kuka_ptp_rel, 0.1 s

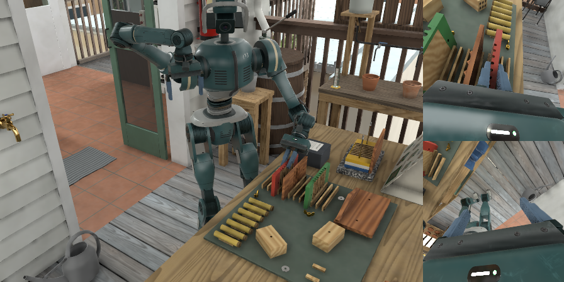R joints -10 128 33 112 -49 92 -143, 351 -300 400, 0 0 -100, 0 -100 0, 110. L joints 26 19 -27 98 -127 65 -28, 535 46 104, 42 -67 -62, -85 -53 0, 15. Torso joints 439. Base. Camera 1640 -691 920, -82 31 -47, 37 93 -3

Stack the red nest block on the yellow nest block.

R: PTP_REL {A1 0.05, A2 -0.04, A3 -0.01, A4 0.05, A5 -0.01, A6 0.01, A7 0.02}
L: PTP_REL {A1 0.84, A2 0.27, A3 0.14, A4 1.46, A5 0.01, A6 1.47, A7 1.58}
L: GRIP(0.0)
